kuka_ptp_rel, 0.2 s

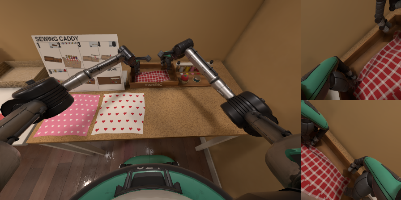R joints 57 21 -42 72 35 -63 13, 677 -124 874, 8 0 -100, 95 29 7, 44, tips 15 18 124, 24 76 125, 6 76 126, -10 41 66, -21 39 60. L joints 72 18 -73 62 40 -55 42, 680 64 836, 3 0 -100, -99 13 -3, 0, tips 13 -37 125, 21 -48 125, 6 -49 126, -10 -43 56, -22 -42 51. Torso joints 252. Base. Camera 126 -3 1294, 57 -2 -82, -4 -100 0

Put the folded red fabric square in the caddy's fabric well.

R: PTP_REL {A1 0.55, A2 0.25, A3 0.35, A4 0.70, A5 0.12, A6 -0.69, A7 0.00}
R: GRIP(46.8)
L: PTP_REL {A1 0.00, A2 -0.02, A3 0.00, A4 -0.06, A5 0.02, A6 0.03, A7 -0.04}
